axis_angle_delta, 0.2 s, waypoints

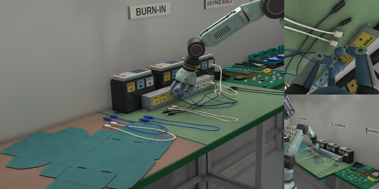R 539 297 843, 33 9 -94, 94 8 34, 21, tips 0 24 105, 14 8 132, -14 8 133. Base. Camera -528 1545 1338, 69 -67 -27, -70 -71 -6

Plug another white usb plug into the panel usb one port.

position: -0.5 0.4 -1.1; rotation: 0.95 -0.30 0.06 0.8; gripper: 2.3; thumb: 0.0 0.4 -0.5; index: 0.0 0.0 0.0; middle: 0.0 0.0 0.0
base: 0.0 0.0 0.0
